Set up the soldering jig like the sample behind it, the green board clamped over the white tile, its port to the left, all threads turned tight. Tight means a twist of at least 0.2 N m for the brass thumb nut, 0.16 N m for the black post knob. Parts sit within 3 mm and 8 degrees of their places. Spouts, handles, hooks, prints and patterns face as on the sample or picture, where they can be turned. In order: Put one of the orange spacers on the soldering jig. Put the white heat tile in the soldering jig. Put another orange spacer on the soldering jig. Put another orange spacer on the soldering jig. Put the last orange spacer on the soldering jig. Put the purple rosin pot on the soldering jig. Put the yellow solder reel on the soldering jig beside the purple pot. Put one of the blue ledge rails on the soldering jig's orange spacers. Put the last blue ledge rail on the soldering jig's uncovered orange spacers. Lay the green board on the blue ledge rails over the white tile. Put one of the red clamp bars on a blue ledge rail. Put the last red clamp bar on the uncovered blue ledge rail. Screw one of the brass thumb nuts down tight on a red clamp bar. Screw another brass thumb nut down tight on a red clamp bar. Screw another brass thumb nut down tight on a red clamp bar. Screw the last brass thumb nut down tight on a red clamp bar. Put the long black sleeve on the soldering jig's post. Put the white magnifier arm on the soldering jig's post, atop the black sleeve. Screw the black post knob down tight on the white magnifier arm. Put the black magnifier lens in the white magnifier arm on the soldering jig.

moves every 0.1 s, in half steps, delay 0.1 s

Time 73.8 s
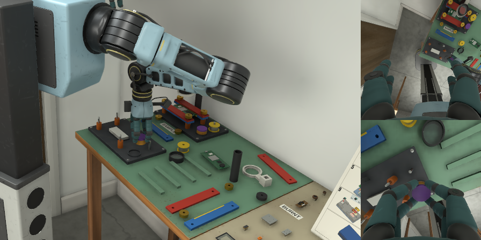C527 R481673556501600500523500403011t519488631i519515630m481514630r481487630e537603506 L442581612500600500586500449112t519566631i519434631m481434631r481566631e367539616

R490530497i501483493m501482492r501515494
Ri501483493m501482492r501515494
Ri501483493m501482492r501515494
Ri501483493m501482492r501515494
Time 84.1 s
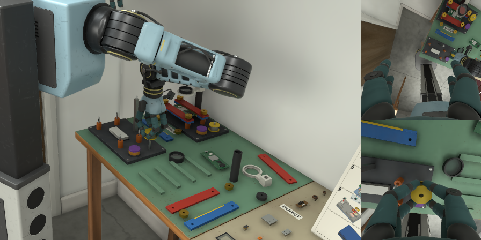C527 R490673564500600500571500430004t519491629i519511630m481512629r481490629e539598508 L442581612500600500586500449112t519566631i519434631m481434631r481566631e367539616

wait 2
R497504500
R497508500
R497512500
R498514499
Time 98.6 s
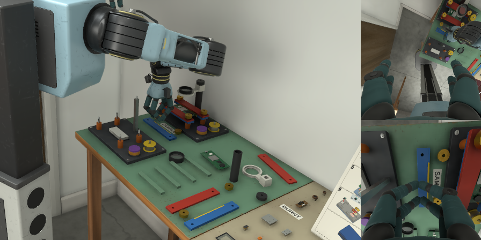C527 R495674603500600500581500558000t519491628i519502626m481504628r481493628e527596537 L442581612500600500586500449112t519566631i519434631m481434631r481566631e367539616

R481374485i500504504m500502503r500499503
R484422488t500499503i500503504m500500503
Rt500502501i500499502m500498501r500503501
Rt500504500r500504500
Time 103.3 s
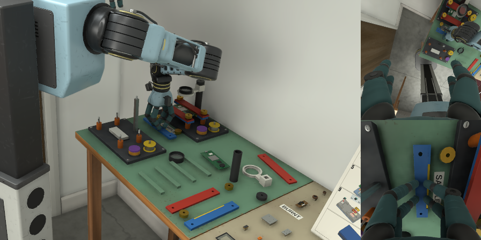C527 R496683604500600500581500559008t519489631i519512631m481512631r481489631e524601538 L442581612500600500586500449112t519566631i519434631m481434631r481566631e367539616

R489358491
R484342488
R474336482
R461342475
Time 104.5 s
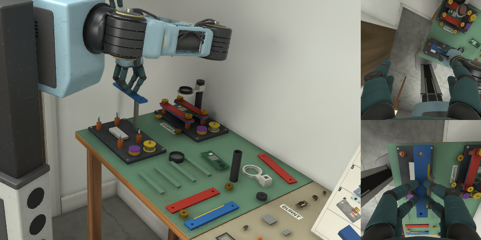C527 R468647586501600500580499560008t519489631i519512631m481512631r481489631e528586539 L442581612500600500586500449112t519566631i519434631m481434631r481566631e367539616

R426600452
R450596466
R475578480
R489560489
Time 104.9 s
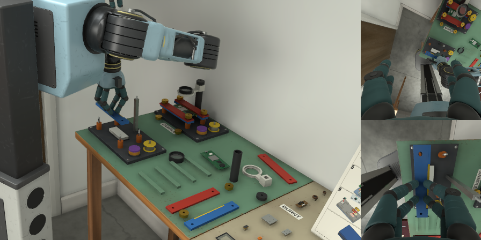C527 R456662579500600500580500560008t519489631i519512631m481512631r481489631e522595543 L442581612500600500586500449112t519566631i519434631m481434631r481566631e367539616

R497536495500498500500
hold
hold
hold
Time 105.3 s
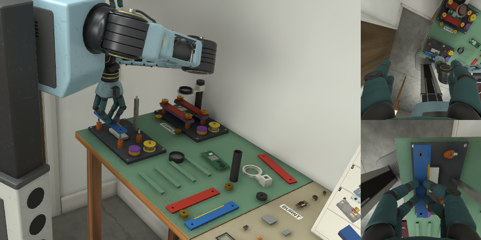C527 R455668578500600500580500561008t519489631i519512631m481512631r481489631e521599543 L442581612500600500586500449112t519566631i519434631m481434631r481566631e367539616

hold
R500502497
R500506497
R500512497
R500514497
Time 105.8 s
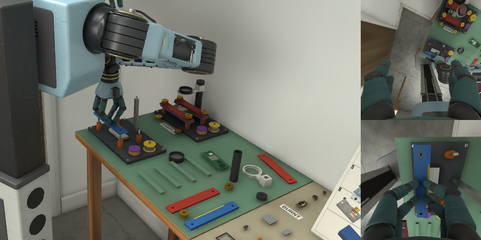C527 R455669578500600500579500561008t519489631i519512631m481512631r481489631e521599543 L442581612500600500586500449112t519566631i519434631m481434631r481566631e367539616

R500516497
R501518498
R501520498
R500522497
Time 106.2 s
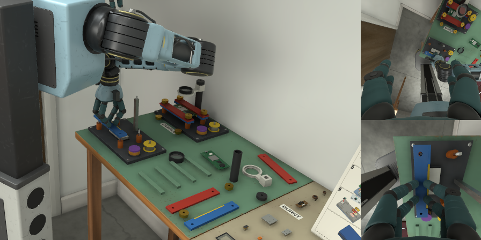C527 R455672578500600500579500561008t519489631i519512631m481512631r481489631e520600542 L442581612500600500586500449112t519566631i519434631m481434631r481566631e367539616

R500522497
R500518497
R500514500
R500512500
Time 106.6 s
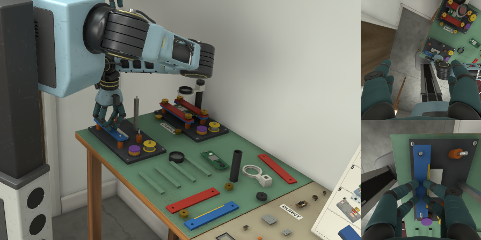C527 R455675578500600500579500561008t519489631i519512631m481512631r481489631e520602542 L442581612500600500586500449112t519566631i519434631m481434631r481566631e367539616

hold
R500504497
hold
hold
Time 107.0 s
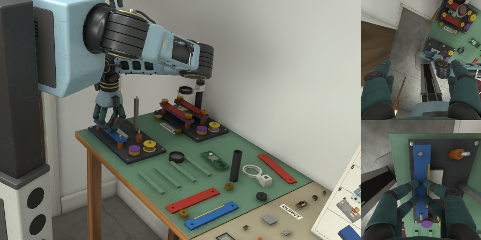C527 R455676578500600500579500561008t519489631i519512631m481512631r481489631e519602542 L442581612500600500586500449112t519566631i519434631m481434631r481566631e367539616

hold
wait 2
Rt500509496i500483492m500484492r500516492
Rt500498499i500498498m500498498r500501498
Rt500490500i500508500m500508500r500491500
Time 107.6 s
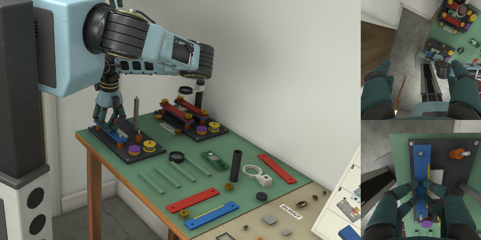C527 R455677578500600500579500561008t519489631i519512631m481512631r481489631e519602542 L442581612500600500586500449112t519566631i519434631m481434631r481566631e367539616

Rt500489500i500511500m500511500r500489500
Ri500511501m500511501r500488501
Rm500506500r500493500
Ri500502500m500502500r500498500
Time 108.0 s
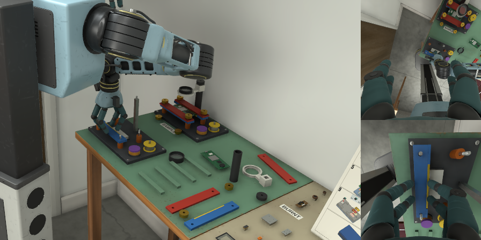C527 R455677578500600500579500561027t519478631i519521631m481521631r481479631e519602542 L442581612500600500586500449112t519566631i519434631m481434631r481566631e367539616

Rt500500501
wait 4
R500484497500502500500t500506499i500495500m500496500r500505500
R505468494500504500500
R522456482502510501500t500506500m500496500r500505500
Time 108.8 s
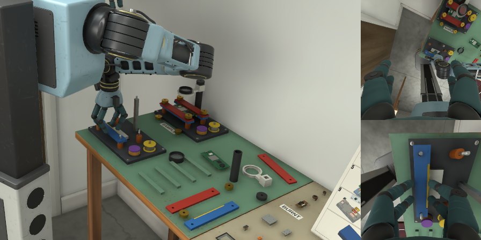C527 R455676578500600500580500560025t519480631i519521631m481521631r481479631e519602542 L442581612500600500586500449112t519566631i519434631m481434631r481566631e367539616

R544454466500516500500t500504500i500495500m500496500r500505500
R575458444500524500500t499500500i500499500m500499500r500501500
R599466430500532500500t500504498i500492498m500493498r500508498
R614472420500540500500t500501500i500498500m500497500r500501500
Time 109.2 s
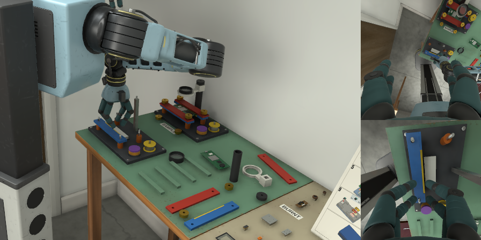C527 R463669573500600500585500553016t518484631i519516631m481517631r481484631e526599537 L442581612500600500586500449112t519566631i519434631m481434631r481566631e367539616

R623480416498546499500t500505499i500493498m500493498r500507498
R625486413498552499500t500509497i500487495m500487495r500513495
R625490413498554499500t500499501i500502501m500501501r500498501
R623494411498556499500
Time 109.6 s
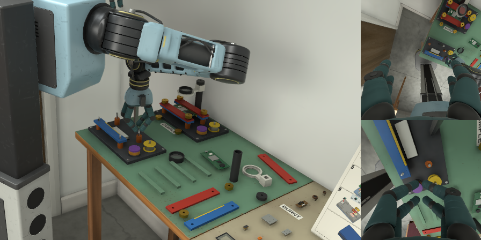C527 R482666560500600501595500530000t518491629i519507628m481508628r481493628e538593516 L442581612500600500586500449112t519566631i519434631m481434631r481566631e367539616

R621496412498558499500
R620498409498560499500
R620500409498560499500t500499500
R617502406498560499500
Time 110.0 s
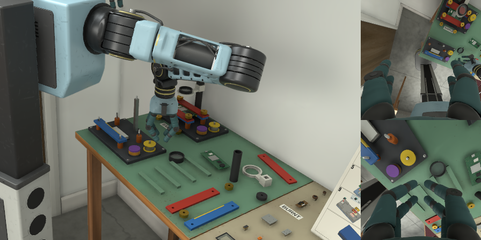C527 R501665546499600501600501499012t519486631i519514631m481514631r481486631e542586489 L442581612500600500586500449112t519566631i519434631m481434631r481566631e367539616

R614504404498560499500
R611506402498560499500
R606508398498560499500
R604510394498558499500e442460406
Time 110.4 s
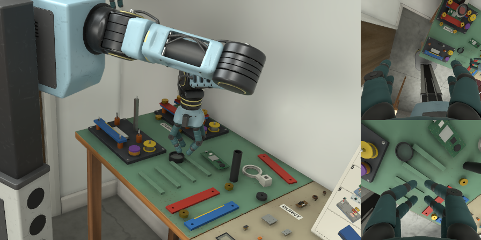C527 R520666532499600500594501467013t519485631i519515631m481514631r481485631e536578466 L443581612500600500586500449112t519566631i519434631m481434631r481566631e367539616

R599514387498556499500e439466419
R592518384501552498500e437474428
R584524380501550498500
R571532381500544497500
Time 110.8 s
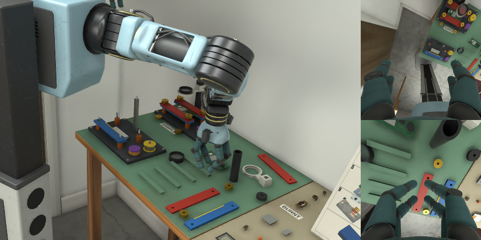C527 R536668514499600500580501440013t518485631i519515631m481514631r481485631e526572452 L443581612500600500586500449112t519566631i519434631m481434631r481566631e367539616

R558538385498540499500
R538548403498532499500
R524552425498524499500
R512550453498516499500
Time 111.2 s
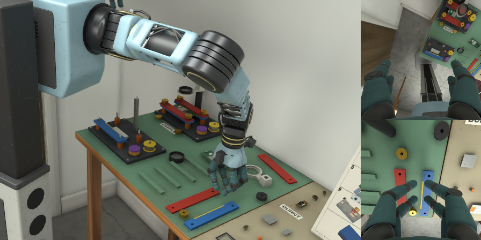C527 R545675497499600500565501424013t519485631i519515631m481514631r481485631e520569446 L443581611500600500586500449112t519566631i519434631m481434631r481566631e367539616

R504542475
R500528490
hold
hold
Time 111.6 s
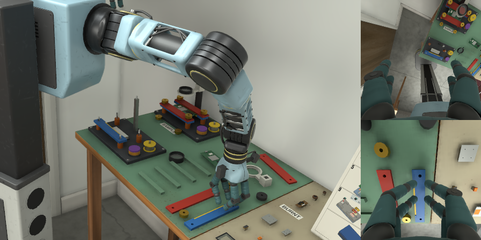C527 R547682493499600500561500421013t518485631i519515631m481514631r481485631e522569448 L443581612500600500586500449112t519566631i519434631m481434631r481566631e367539616

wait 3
R497498500
hold
hold
R496498502
hold
hold
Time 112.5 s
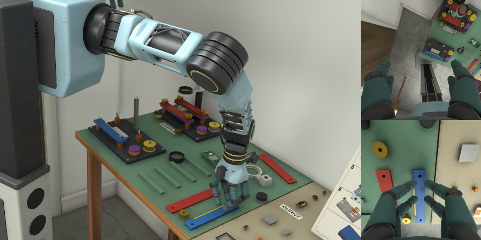C527 R546682493500600500561500421013t518485631i519515631m481514631r481485631e522570448 L443581612500600500586500449112t519566631i519434631m481434631r481566631e367539616

hold
hold
R498504499
R497508500
R496514499
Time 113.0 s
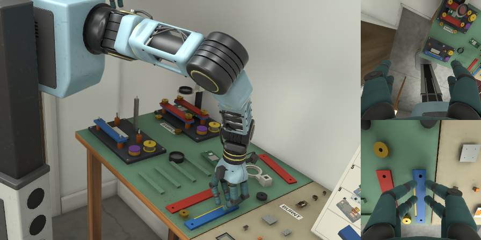C527 R546682493500600500561500421013t518485631i519515631m481514631r481485631e522570448 L443581612500600500586500449112t519566631i519434631m481434631r481566631e367539616

R497516500
R498516499
R497514500
R498512499
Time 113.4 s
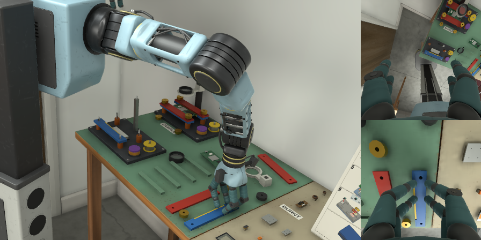C527 R546685493500600500561500421013t518486631i519515631m481514631r481485631e524571449 L443581612500600500586500449112t519566631i519434631m481434631r481566631e367539616

hold
R498508496
Rt500503501i500495500m500495500r500505500
hold
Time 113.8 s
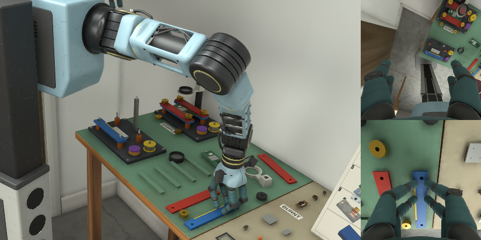C527 R546685493500600501561500421012t518487630i519515631m481514631r481485631e524571450 L442581612500600500586500449112t519566631i519434631m481434631r481566631e367539616

Ri500495500r500505500
Rt500504501i500500499m500500499r500505500
Rt500504500i500500499r500501499
Rt500503499i500492497m500493497r500507497
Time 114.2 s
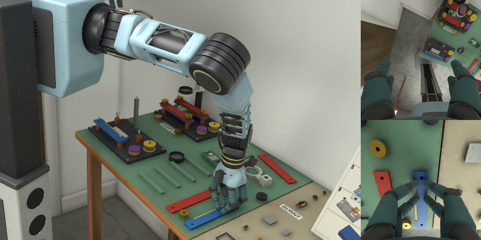C527 R546685493500600501561501421007t518490631i519513632m481513632r481490632e524571450 L442581612500600500586500449112t519566631i519434631m481434631r481566631e367539616

Rt500504498i500488496m500489496r500509496
hold
Rt500505498i500487496m500488496r500510496
Ri500486495m500487496r500512495
Rt500507497i500485494m500486495r500513494
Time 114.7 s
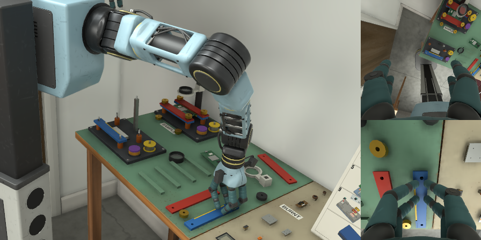C527 R546685493500600500561500421007t518489631i519513632m481513631r481489631e524571450 L442581612500600500586500449112t519566631i519434631m481434631r481566631e367539616

R500508497t500508496i500484493m500484493r500514493
Rt500509497i500483493m500483493r500516493
Rt500509496i500482492m500482492r500517492
Rt500504498i500482491m500482491r500520491
Rt500503498i500481491m500481491r500521490
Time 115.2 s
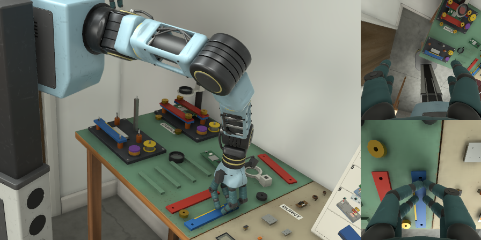C527 R546685493500600500561500421000t518497627i519510631m481511631r481487631e524571450 L442581611500600500586500449112t519566631i519434631m481434631r481566631e367539616

R497498500t500503498i500480490m500480490r500523489e495502493
R497484500500498500500t500504498i500479489m500479489r500524488
R490466510501494498500t500504498i500478488m500478488r500525487
R478448528501490498500t500503499i500482491m500482491r500523489
R461438556501484498500t500497502i500492497m500492497r500514495
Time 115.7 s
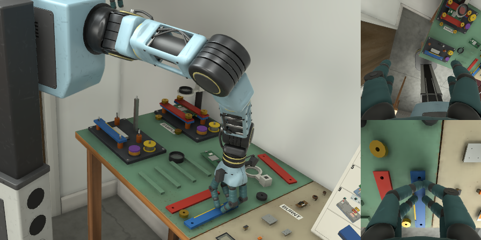C527 R546684493499600500562500421000t518498627i519509630m481509630r481486632e523571449 L443581612500600500586500449112t519566631i519434631m481434631r481566631e367539616

R446432585500478500500t500493503i500498499m500497499r500509497
R438432604500470500500
R433432618500464500500e530516529
R430432621500460500500t500504498i500489495m500489495r500515493e539526538
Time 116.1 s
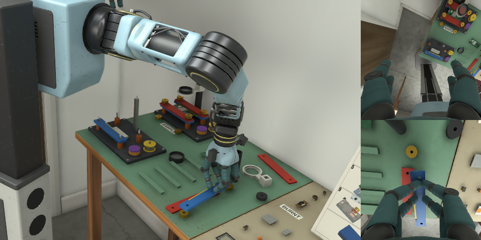C527 R539674504500600500570500428000t518492629i519509630m481509630r481488632e522570448 L442581611500600500586500449112t519566631i519434631m481434631r481566631e367539616

R429432622500458500500t500511495i500482491m500482491r500519490
R429434622500456500500t500501502i500499502m500499502r500502502
R426436623500454500500t500500502m500499502r500501502
R426436623500452500500
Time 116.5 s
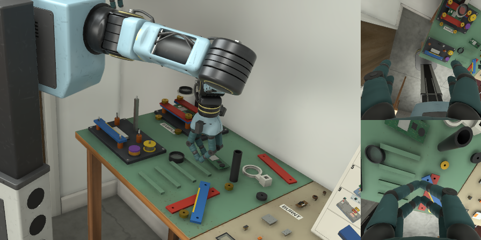C527 R528663524500600500584500446000t518493629i519504629m481506630r481494630e529574456 L443581611500600500586500449112t519566631i519434631m481434631r481566631e367539616

R425438621500452500500t500501499i500499499m500497498r500503498
R428442614502454501500t500508496i500488494m500487493r500514493
R448460579502466501500t500514493i500480489m500479488r500522488
R469478542i500480488m500479488r500522487
